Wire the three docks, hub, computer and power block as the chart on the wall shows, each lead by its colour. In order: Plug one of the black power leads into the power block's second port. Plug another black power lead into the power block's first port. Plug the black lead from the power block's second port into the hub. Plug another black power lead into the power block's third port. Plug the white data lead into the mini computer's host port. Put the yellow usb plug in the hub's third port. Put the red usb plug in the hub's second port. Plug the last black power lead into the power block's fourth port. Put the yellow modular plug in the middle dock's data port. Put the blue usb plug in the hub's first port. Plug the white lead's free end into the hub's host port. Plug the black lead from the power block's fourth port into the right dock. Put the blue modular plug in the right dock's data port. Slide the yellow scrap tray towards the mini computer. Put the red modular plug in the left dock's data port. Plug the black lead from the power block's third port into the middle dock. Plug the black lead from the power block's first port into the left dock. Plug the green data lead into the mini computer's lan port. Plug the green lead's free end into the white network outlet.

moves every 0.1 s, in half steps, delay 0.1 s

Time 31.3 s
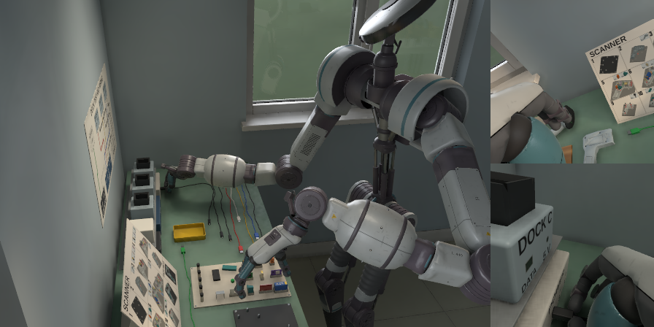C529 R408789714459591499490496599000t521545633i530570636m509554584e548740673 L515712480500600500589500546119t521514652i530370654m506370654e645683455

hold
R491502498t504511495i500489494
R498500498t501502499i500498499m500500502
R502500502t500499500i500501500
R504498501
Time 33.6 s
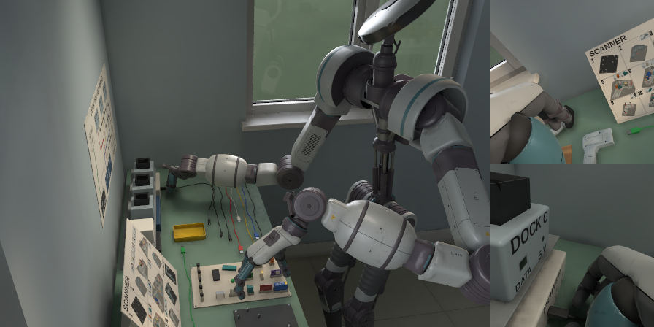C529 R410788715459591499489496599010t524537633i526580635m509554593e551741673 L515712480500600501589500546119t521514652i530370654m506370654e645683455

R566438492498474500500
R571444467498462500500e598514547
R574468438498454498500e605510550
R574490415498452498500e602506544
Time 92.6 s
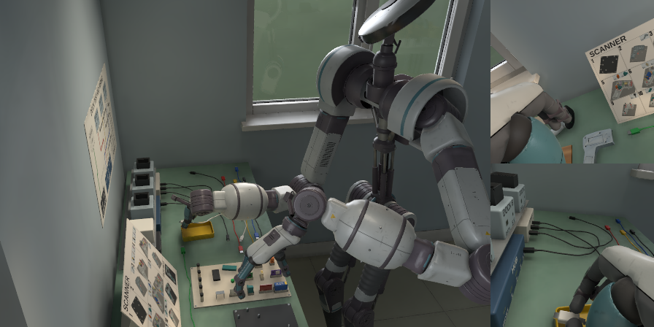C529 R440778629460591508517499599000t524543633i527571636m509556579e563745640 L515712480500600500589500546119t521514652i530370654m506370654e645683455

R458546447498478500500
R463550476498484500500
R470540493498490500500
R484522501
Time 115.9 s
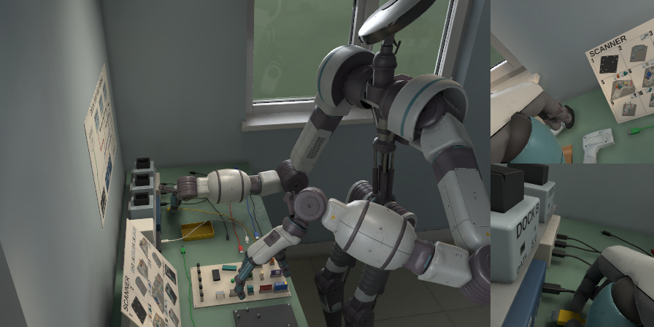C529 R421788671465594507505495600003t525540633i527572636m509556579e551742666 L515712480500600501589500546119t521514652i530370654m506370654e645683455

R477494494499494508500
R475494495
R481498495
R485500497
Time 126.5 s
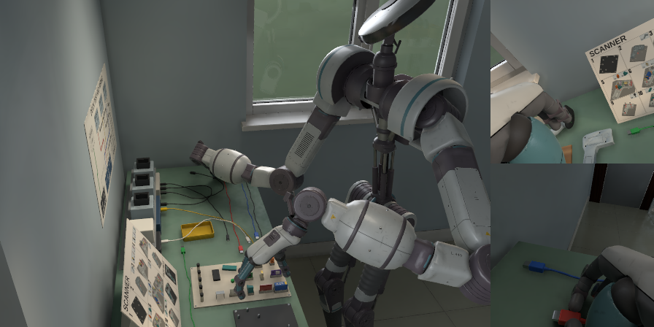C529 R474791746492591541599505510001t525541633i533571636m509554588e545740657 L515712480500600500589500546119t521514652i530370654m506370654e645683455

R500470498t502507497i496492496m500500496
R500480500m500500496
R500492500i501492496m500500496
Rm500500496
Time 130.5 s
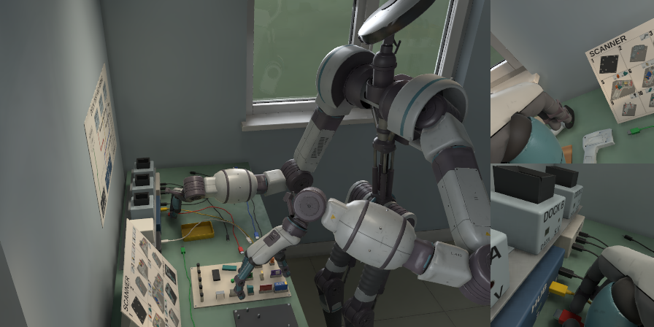C529 R424787662466594498482496598003t527540634i527571636m509556578e556744670 L514712480500600501589500546119t521514652i530370654m506370654e645683455

R584498515e576514529
R597498517t501511495i502491495e587514533
R599496516t501513494i502490494e584506548
R588496514t501514493i502488493e574502549
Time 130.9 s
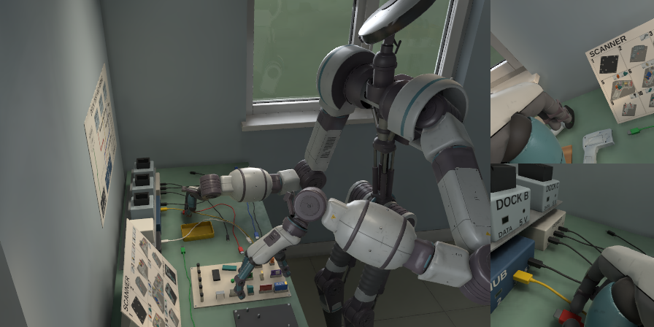C529 R441786665466594498482496598003t527540634i527571636m509556578e571746675 L515712480500600501589500546119t521514652i530370654m506370654e645683455

R572490513t502516492i503486492e554494553
R555492510t502518491i503485491e538494542
R538494507t502519490i504484490
R521498502t501520490i503482490
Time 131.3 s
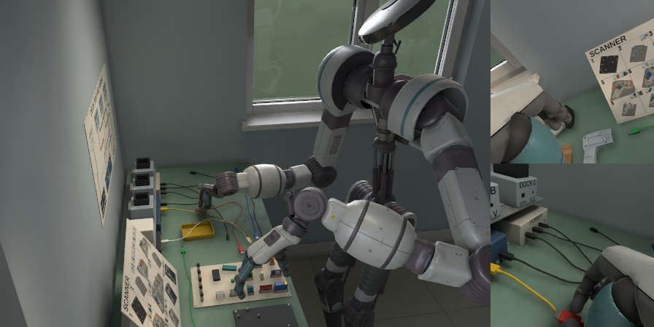C529 R455785667466594498482496598003t527540634i527571636m509556578e584746685 L515712480500600501589500546119t521514652i530370654m506370654e645683455

Rt501517492i503486492
Rt501512494i502490495m500500499
Rt501510495i501491495
hold
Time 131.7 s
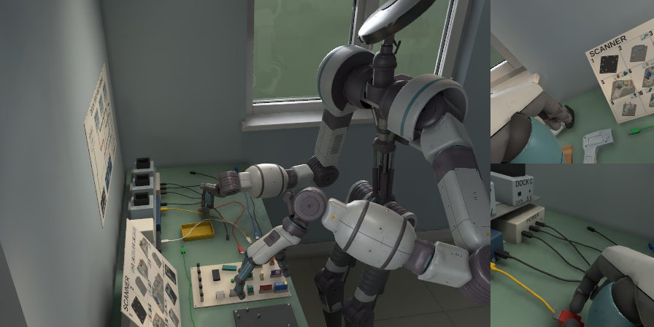C529 R456784667466594498482496598003t527540634i527571636m509556578e586746686 L515712480500600501589500546119t521514652i530370654m506370654e645683455

Rt500510495m500500501
R509494504500498500500
R522488510500494502500
R535490516501484504500
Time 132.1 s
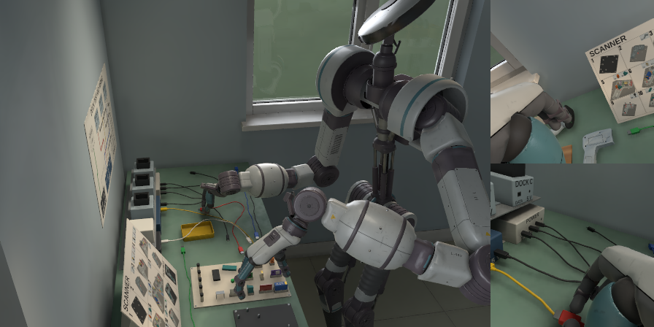C529 R457784668466594498481496598003t526540634i527571636m509556578e586746687 L515712480500600501589500546119t521514652i530370654m506370654e645683455

R542498521499468508500e570472583
R547514522498464511500t501511495i502490495e578464593
R546530520498472509500e573466576
R537540514499484504500t501513494i502489494e553478543
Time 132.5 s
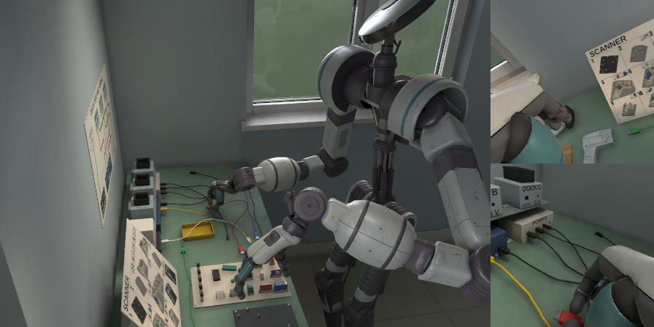C529 R466785671463592491463494593003t526540634i528571636m509556578e599741700 L515712480500600501589500546119t521514652i530370654m506370654e645683455

R518540507t501515493i502487493e528490517
R504532501t501513494i502489494
Rt501510495i501491495
R500504500t501510495
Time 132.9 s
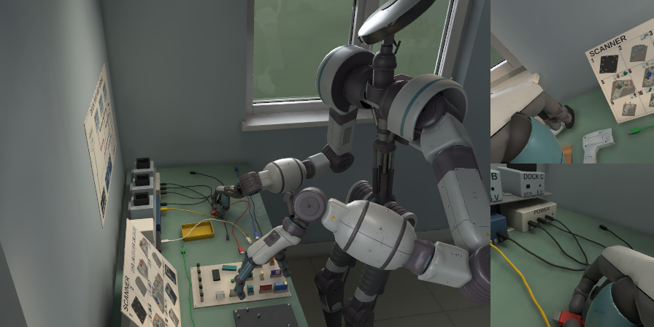C529 R469792672462592489459494591003t526541634i529571636m509556579e605739705 L515712480500600501589500546119t521514652i530370654m506370654e645683455

hold
hold
hold
Rt501508496i501493496
Rt500503499i500498499
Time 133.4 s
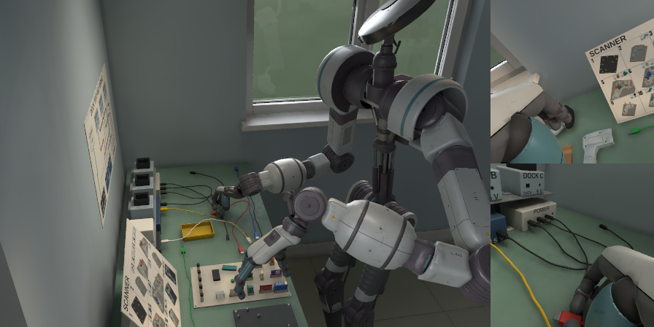C529 R469792673462592489459494591003t526540634i527571636m509556579e605739705 L515712480500600500589500546119t521514652i530370654m506370654e645683455

Rt500499500i500501500
hold
Rt500498500i500501500
Rt500498500i500501500
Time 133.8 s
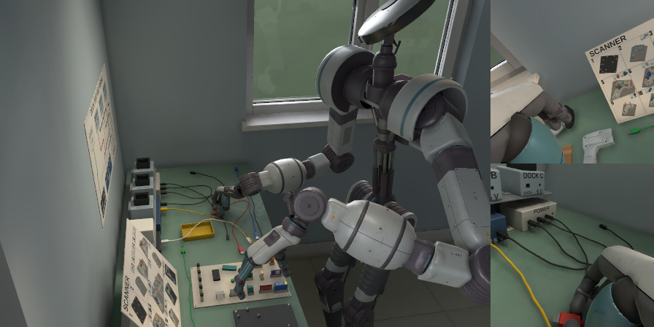C529 R469792673462592489459494591004t526540634i527572636m509556579e605739705 L515712480500600500589500546119t521514652i530370654m506370654e645683455

Rt500496500i500503500
Rt500494500i499508500m500499504
Rt500494500i499509499m500498508
Rt499497499m500498509
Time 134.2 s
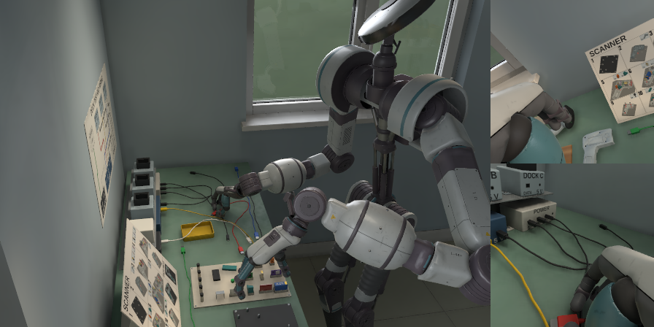C529 R469792673462592489459494591010t525536634i527576636m509556579e605739705 L515712480500600501589500546119t521514652i530370654m506370654e645683455

Rt499500499m500499509
hold
Rm500501504
hold
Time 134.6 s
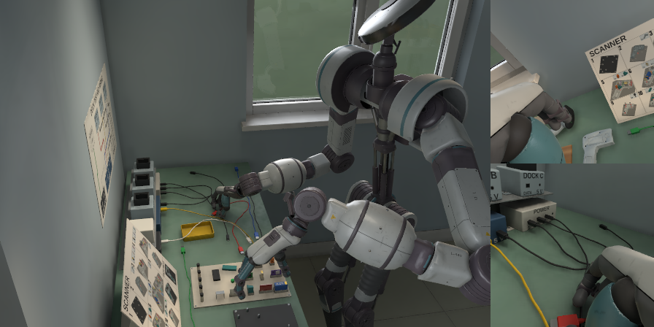C529 R469792673462592489459494591014t525534633i526582635m509554591e605739705 L515712480500600500589500546119t521514652i530370654m506370654e645683455

hold
R504496501
R508490501
R513484502t500501500
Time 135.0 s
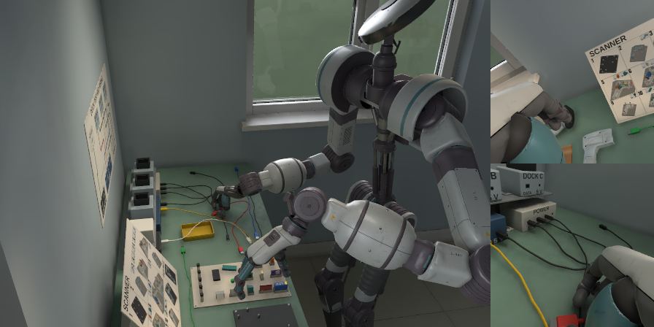C529 R470791673462592489459494591015t524534633i526583635m509555592e606739705 L515712480500600501589500546119t521514652i530370654m506370654e645683455

R517480503
R519480503
R516484501
R510486500
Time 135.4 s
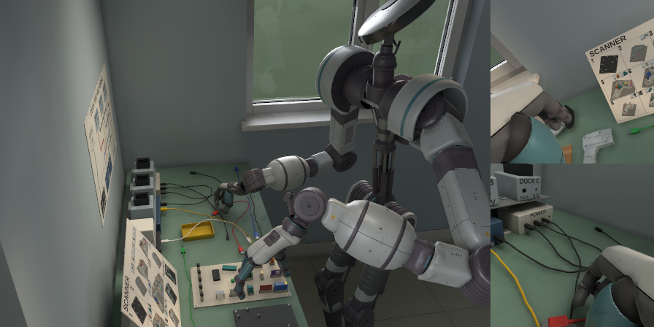C529 R473787673462592489459494591014t524534633i526583635m509555592e609738706 L515712480500600501589500546119t521514652i530370654m506370654e645683455

R506490501
R504496501
hold
hold
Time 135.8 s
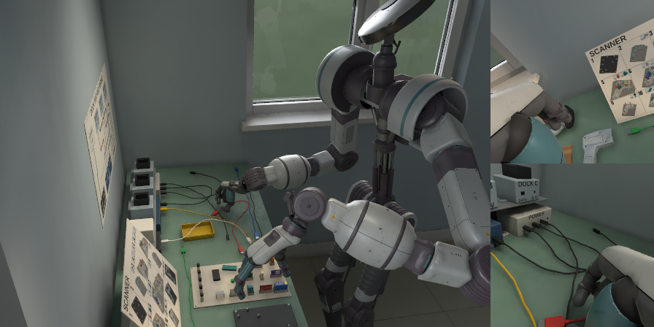C529 R474786673462592489459494591014t524534633i526583635m509555592e610737707 L515712480500600501589500546119t521514652i530370654m506370654e645683455

hold
R497498507498494500500
R494498511498488500500e497482537
R494502513494476499500e495466564
R494508509491464498500e493452585
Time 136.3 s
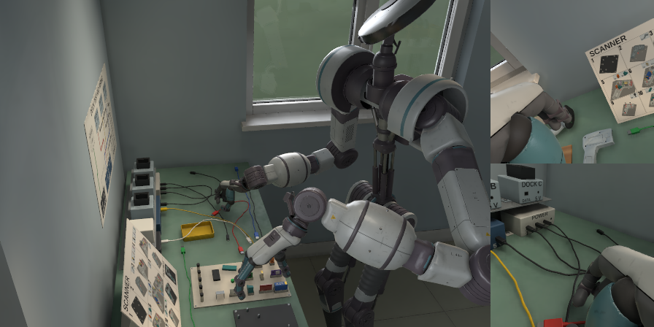C529 R474786674462592486454495588014t524534633i526583635m509555592e610736710 L515712480500600501589500546119t521514652i530370654m506370654e645683455

R497510507489460496500
R497510505491464496500
R498506502493472497500
R498504502496480499500
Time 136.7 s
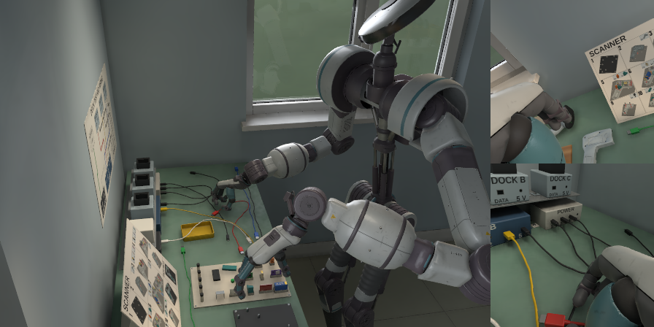C529 R473788675471591472433501574014t524534633i526583635m509555592e608726726 L515712480500600500589500546119t521514652i530370654m506370654e645683455

R500502500496490499500
hold
hold
hold
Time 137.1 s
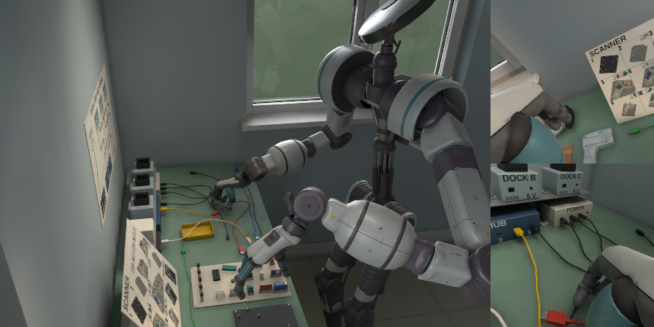C529 R473788675473591468428503570014t524534633i526583635m509555592e607722731 L515712480500600501589500546119t521513652i530370654m506370654e645683455

R496504499500498500500
R489508498
R482514493500498500500
R482520489500498500500e477506496
R484522489e480508493
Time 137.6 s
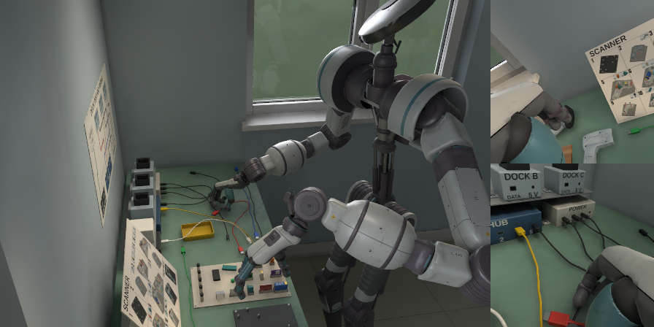C529 R471790674473591468427503569014t524534633i526583635m509555592e605723731 L515712480500600500589500546119t521513652i530370654m506370654e645683455

R488520492
R495516495
R497512496
hold
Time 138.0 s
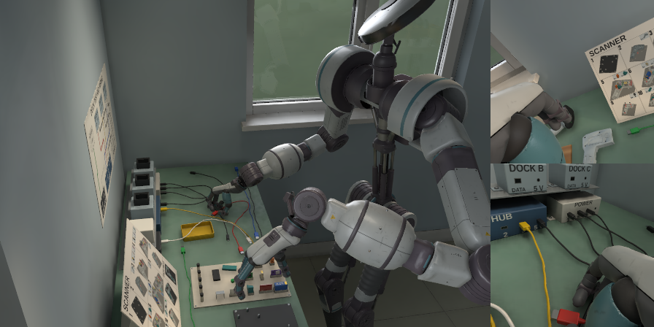C529 R469794672474591468427503568014t524534633i526583635m509555592e602725729 L515712480500600500589500546119t521514652i530370654m506370654e645683455

hold
Rt500499501
hold
hold
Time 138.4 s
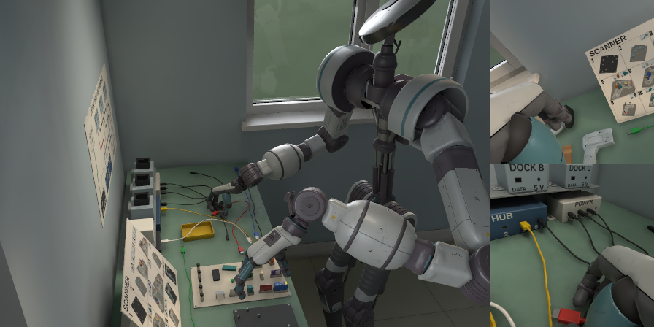C529 R469794672474591468427503568013t524535632i526583635m509555592e602725729 L515712480500600501589500546119t521514652i530370654m506370654e645683455

R500504500
Rt500500501i500498500
R500502500t499504501i500495500
R500500500i500495500
Ri500495500
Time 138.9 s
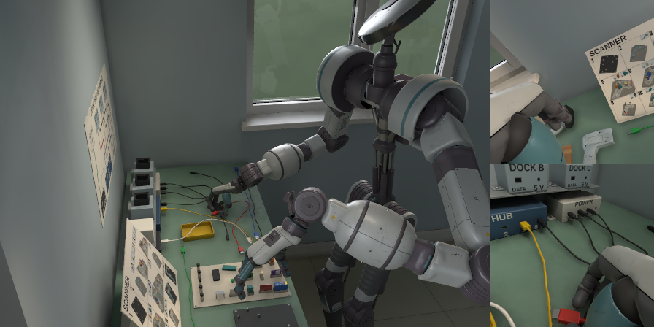C529 R469794672474591468427503568011t524536633i526579635m509555592e602725729 L515712480500600501589500546119t521513652i530370654m506370654e645683455

Rt500498500i501495500
Ri501495500
Ri501495500
R500500500i500495500
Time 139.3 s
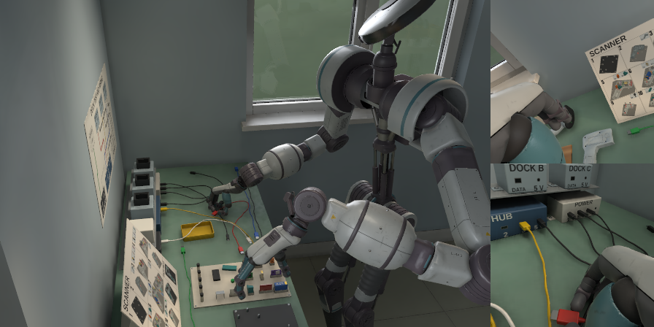C529 R469794672474591468427503568008t525536633i527573635m509555592e602725729 L515712480500600501589500546119t521514652i530370654m506370654e645683455

Ri500495500
Ri500499500
Rt500507498i501494497m500500499
R500496500t501513496i502489494m500499496
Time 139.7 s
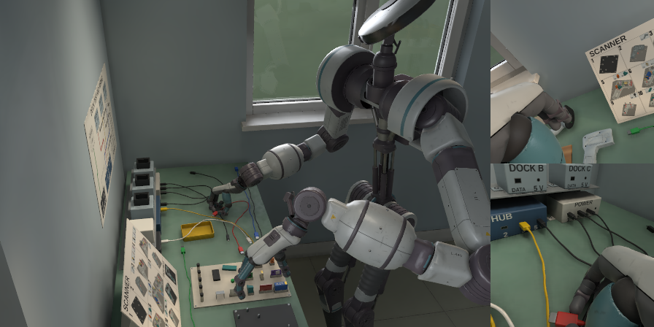C529 R469794672474591468427503568007t524535633i527570636m509555592e602725729 L515712480500600500589500546119t521514652i530370654m506370654e645683455

R500492500t501511497i502491495
R500482500500498500500t501511496i502489494m500500496
R500474500m500500496
R500466500t501511496m500500496
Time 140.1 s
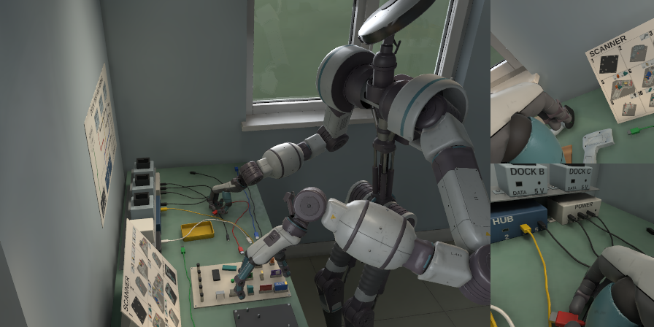C529 R469791672474591468427503568004t525538633i527569636m509554588e602724729 L515712480500600500589500546119t521514652i530370654m506370654e645683455

R500468500i503488493m500500496e496490513
R500480502t501512495m500500496e496492511
Ri503487493m500500496e497496505
Rt501514494i501486492m500500496
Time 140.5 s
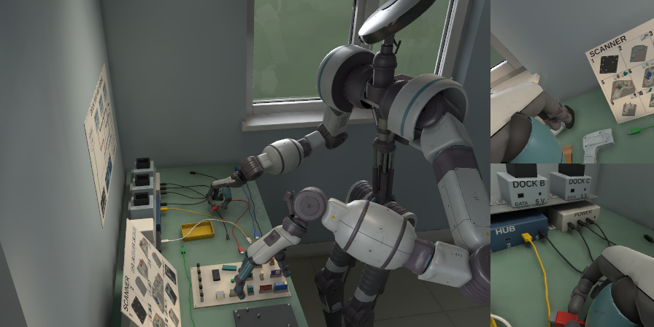C529 R469786672474591468426503568003t525538633i530569636m509554582e602723732 L515712480500600501589500546119t521514652i530370654m506370654e645683455

Rm500501497
hold
Rm500501499
hold
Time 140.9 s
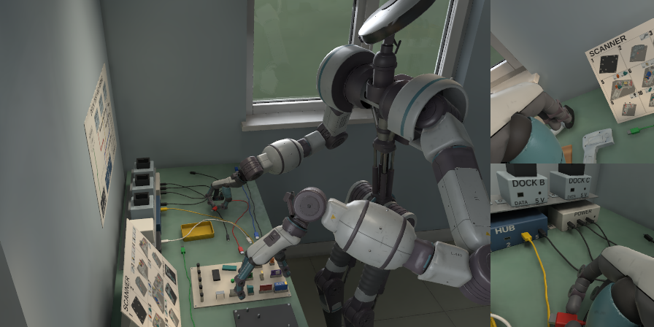C529 R469786672474591468426503568003t524539633i532568637m509555579e602723732 L515712480500600501589500546119t521514652i530370654m506370654e645683455

R498496498500502500500
R487482496500508500500
R472466491502514500500
R448460485506526499500t503515494i499485491e449544444
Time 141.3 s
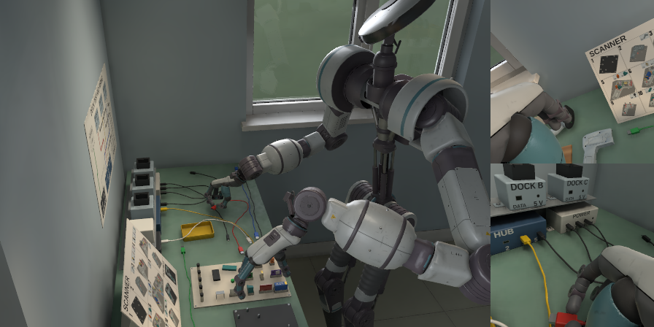C529 R467784672473591468429503570003t524539633i532568637m509556579e601724731 L515712480500600500589500546119t521514652i530370654m506370654e645683455

R429464478510540498500t503516493i499484490e423562412
R414474473512548498500t504517492i501482488e401570384
R409484470511552496500t504520490e388564368
R409490470511554494500e379552362
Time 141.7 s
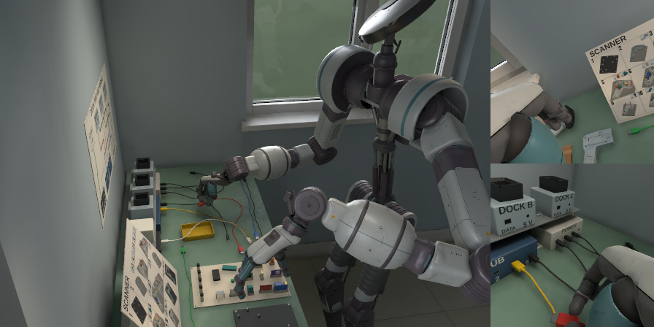C529 R453777669467593482451499587004t524538634i527569637m509556578e588734715 L515712480500600500589500546119t521514652i530370654m506370654e645683455

R409492470511554494500e373534363
R409502472513554494500t504519490e369518363
R412510474511554494500e370500367
R427528477509546492500e390490386
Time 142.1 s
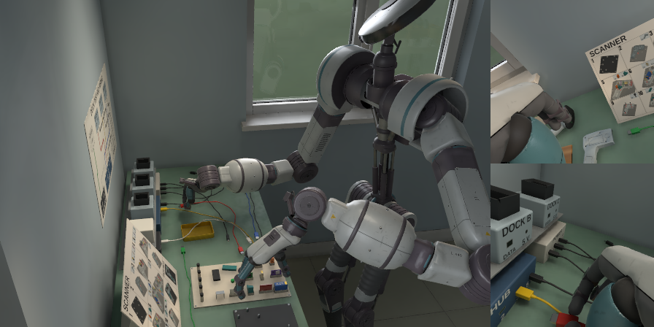C529 R435777664467595500486495599004t524538634i528569637m509556578e564742688 L515712480500600500589500546119t521514652i530370654m506370654e645683455

R442540482507538495500e412484408
R461544489507526495500
R472534493504518497500
R485518497502510500500
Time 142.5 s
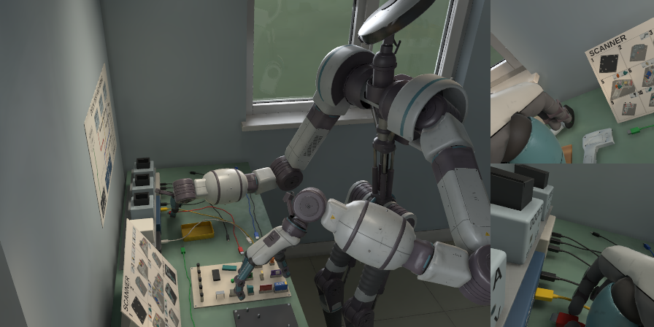C529 R424785661473596512509491599004t524538634i528569637m509556578e545740669 L514712480500600500589500546119t521514652i530370654m506370654e645683455

hold
Rt504518492i503483489
Rt503514494i502487492m500501499
R502500502t503510496i501490494
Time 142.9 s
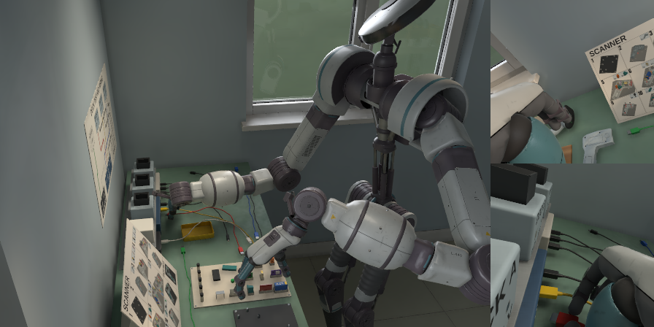C529 R423786661473596513513490599004t525538634i528569637m509556578e542739666 L515712480500600500589500546119t521513652i530370654m506370654e645683455

R517500505
R538500507i502491494
R565502510m500500501
R582500515
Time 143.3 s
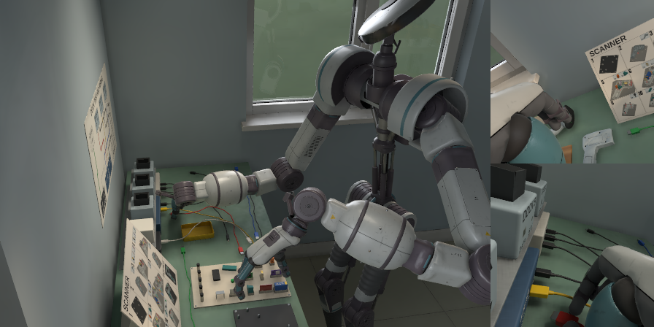C529 R428786662473596513512490599005t526538634i527569637m509556578e546740667 L514712480500600501589500546119t521514652i530370654m506370654e645683455

R593500518t501512494i502489494e583522540
R595496517t501514494i502488493e581518542
R586494515t502516493i503486492
R574494513t502518491i503484490
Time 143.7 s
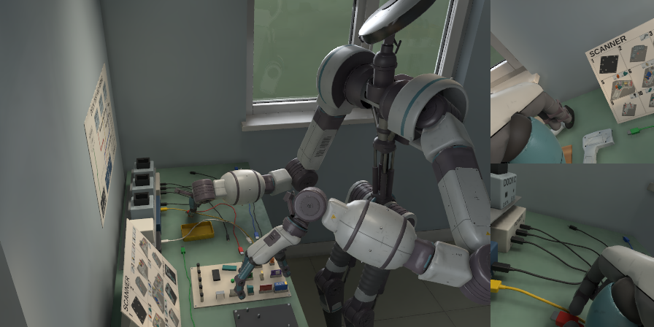C529 R446785665472595512512491599005t526538634i527569637m509556579e562744674 L515712480500600501589500546119t521514652i530370654m506370654e645683455

R552494509t502519490i504483489
R538496507t502520490i502482488
R519498505
hold
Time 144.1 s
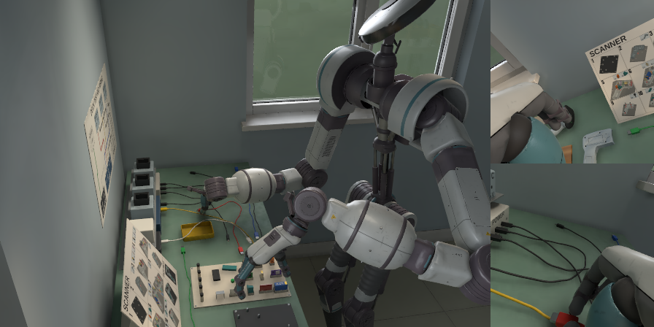C529 R457784667473595513512491599004t525538634i527569637m509556579e573746678 L515712480500600501589500546119t521513652i530370654m506370654e645683455

Rt503516492i503485491
Rt502512494i502489494m500500499
Rt502510495i501491495
hold
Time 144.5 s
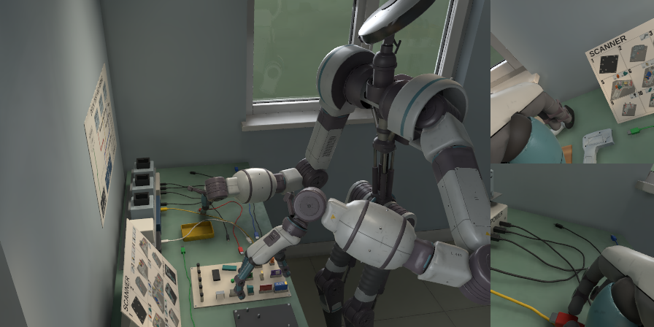C529 R457784667473595513513490599004t525538634i528569637m509556578e573746678 L515712480500600500589500546119t521514652i530370654m506370654e645683455

hold
hold
R483492495500498502500e492502487
R462484491499496506500e484502477
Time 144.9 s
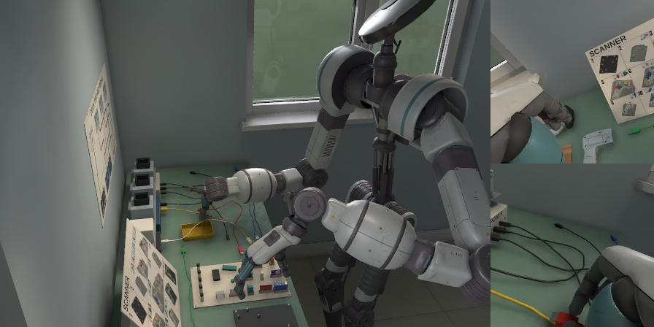C529 R457784667473595513512490599004t526538634i527569637m509556578e573746678 L515712480500600500589500546119t521514652i530370654m506370654e645683455

R434488486499490516500e483502473
R420500484497486527500t501511495i502490494m500499501e485498486
R430526486496486525500t501513494i502488493
R447544489497490519500t501515493i503487492
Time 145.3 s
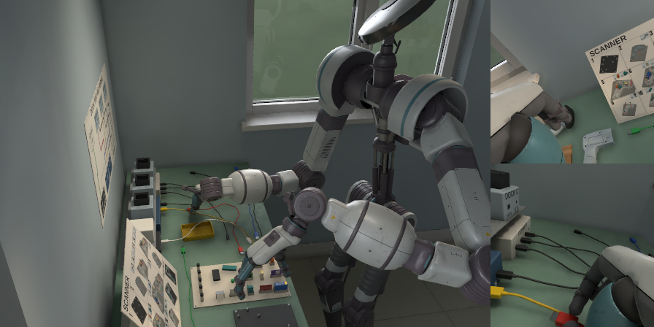C529 R443783664461592509506493600004t526538634i527569637m509556578e569746674 L515712480500600501589500546119t521513652i530370654m506370654e645683455

R470550493500494510500t501517492i503485491
R487542496499498506500t502518491i504484490
R498524498t503519490i502482488
hold
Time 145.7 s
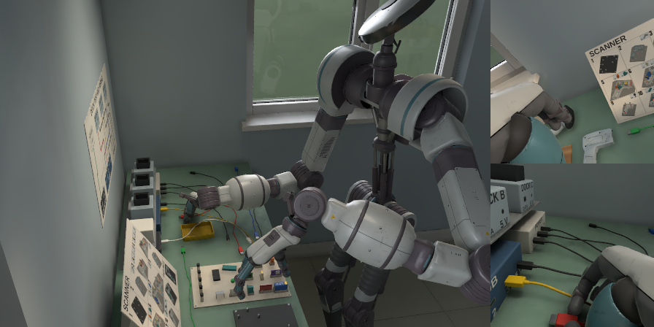C529 R437792663455589507504494600004t525538634i527569637m509555579e568746673 L515712480500600500589500546119t521514652i530370654m506370654e645683455

Rt501521490i504479487
Rt501521490
hold
Ri503480487
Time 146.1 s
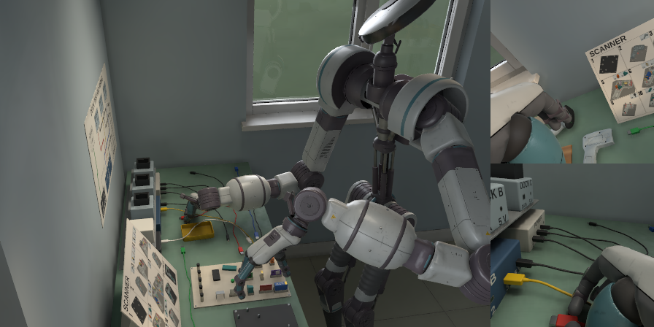C529 R437792663455589507504494600003t524538634i528568638m509555579e568746673 L515712480500600500589500546119t521514652i530370654m506370654e645683455

Rt502518492i502483489m500500501
Rt501509495i500495494m500499506
Rt500499499i498509498m500498510
Rt500495500i497514498m500500508
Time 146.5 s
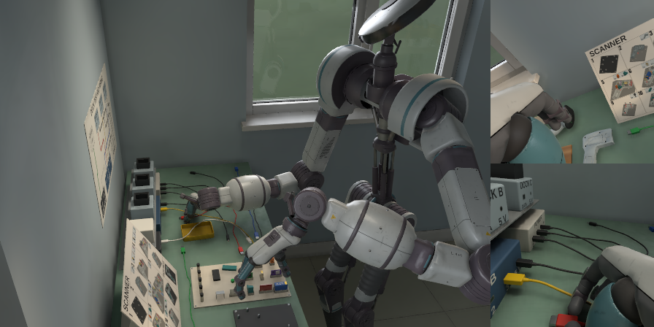C529 R437792663455589507504494600003t524539634i528570637m509555582e568746673 L515712480500600501589500546119t521514652i530370654m506370654e645683455

Rt500493501i498513498m499501508
Rt500496500i499507499m499501506
Rm500500504
Ri500499501
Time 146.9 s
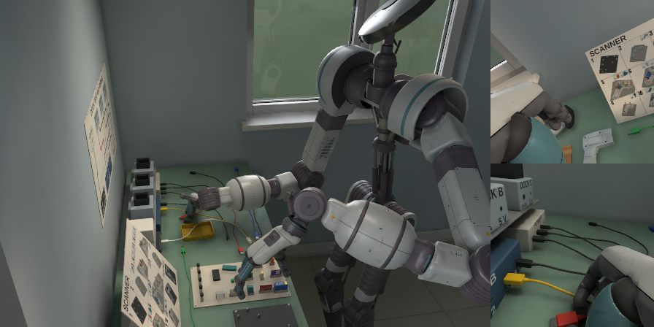C529 R437792663455589507504494600015t524534634i526583635m508555592e568746673 L515712480500600500589500546119t521514652i530370654m506370654e645683455

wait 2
R502498500
R506494499
R512488498
R515482495
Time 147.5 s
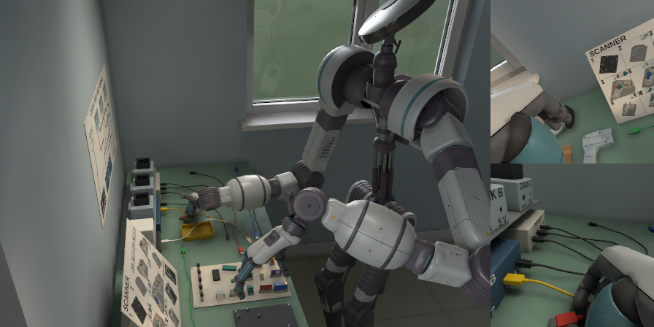C529 R437792663455589507504494600014t524534633i526582636m509555593e569746673 L515712480500600500589500546119t521514652i530370654m506370654e645683455

R515478495e510502508
R515480495e508500509
R513486496
R509490494
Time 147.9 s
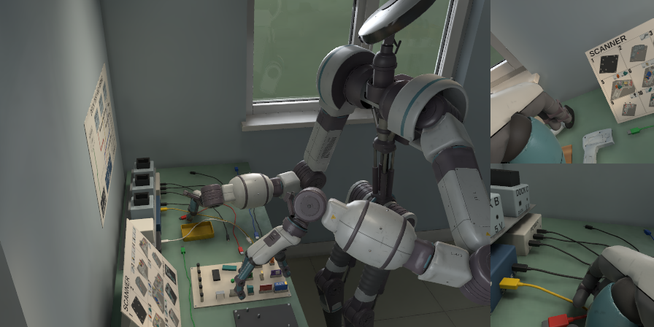C529 R441788662455589507504494600014t524534633i526582636m509555593e571747674 L515712480500600501589500546119t521514652i530370654m506370654e645683455

R506496499
R502498500
hold
hold
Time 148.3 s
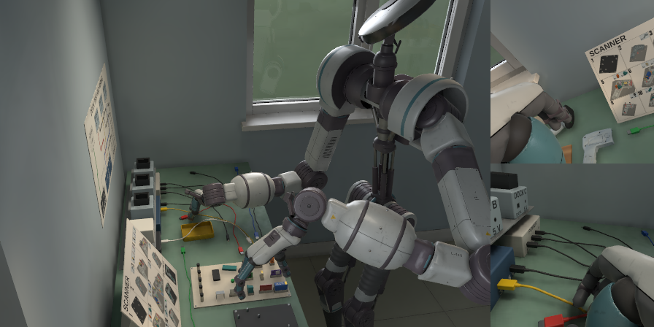C529 R442786662455589507504494600014t524534633i526582636m509555593e572747674 L515712480500600501589500546119t521514652i530370654m506370654e645683455

R500500500
R499498504500496500500
R496494513498492500500
R495498519495480497500
R497504517493464495500
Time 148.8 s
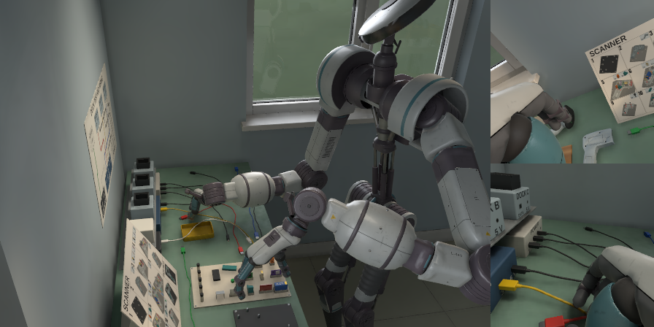C529 R442786663455589506501494600014t524534633i526582636m509555593e572746676 L515712480500600501589500546119t521513652i530370654m506370654e645683455

R498510513491454494500e526484587
R499508508491454494500e522480585
R499506504491462496500e515480570
R498504502493472497500
